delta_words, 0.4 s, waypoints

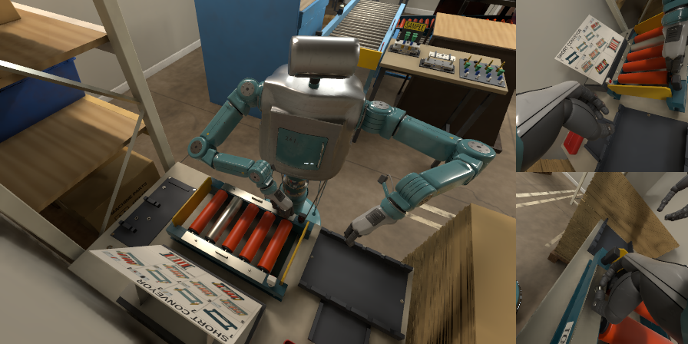R 106 869 527, 1 100 -1, 79 -1 -62, 2, tips 17 34 106, 19 58 109, 6 45 71. L 304 694 340, -1 100 0, 89 1 45, 20, tips 15 -29 125, 21 -64 125, 4 -64 125. Base. Camera 941, 1 76 65, 100 -1 0

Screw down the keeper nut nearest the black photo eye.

R right 0 open 5t503497499i498505499m500500499 L right 0t500500500i500500500m500500500 B500500500
